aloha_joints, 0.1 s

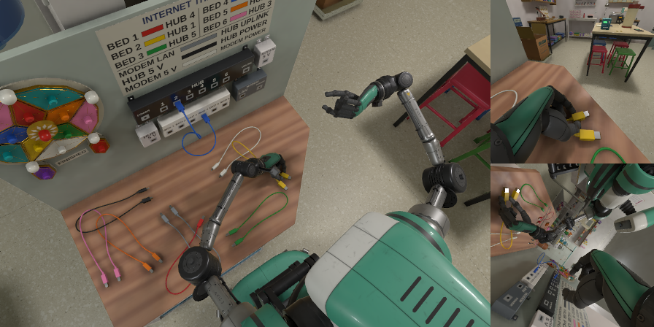R joints 37 72 -5 90 -29 81 23, 514 -311 322, 74 67 -10, -68 73 -7, 17, tips 15 24 124, 15 69 125, 6 43 74, -10 40 66, -22 39 60. L joints 71 12 -76 74 95 -51 1, 460 -174 14, -50 -32 -81, -54 84 0, 7, tips 16 -31 124, 16 -64 125, 6 -43 74, -10 -40 66, -22 -39 59. Torso joints 191. Base. Camera 237 261 1099, 28 -29 -92, -55 -83 9
[1.236, 0.201, -1.318, 1.296, 1.661, -0.889, 0.019, 0.07, 0.016, -0.031, 0.124, 0.016, -0.064, 0.125, 0.006, -0.043, 0.074, -0.010, -0.040, 0.066, -0.022, -0.039, 0.059, 0.648, 1.251, -0.087, 1.574, -0.499, 1.417, 0.403, 0.18, 0.015, 0.024, 0.124, 0.015, 0.069, 0.125, 0.006, 0.043, 0.074, -0.010, 0.040, 0.066, -0.022, 0.039, 0.060, 0.191, 0.000, 0.000, 0.000]

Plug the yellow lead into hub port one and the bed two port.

[1.235, 0.204, -1.319, 1.301, 1.659, -0.888, 0.020, 0.00, 0.017, -0.047, 0.119, 0.018, -0.046, 0.119, 0.006, -0.043, 0.072, -0.010, -0.040, 0.063, -0.021, -0.039, 0.057, 0.649, 1.251, -0.087, 1.573, -0.500, 1.417, 0.404, 0.18, 0.015, 0.024, 0.124, 0.015, 0.069, 0.125, 0.006, 0.043, 0.073, -0.010, 0.041, 0.065, -0.021, 0.039, 0.059, 0.191, 0.000, 0.000, 0.000]
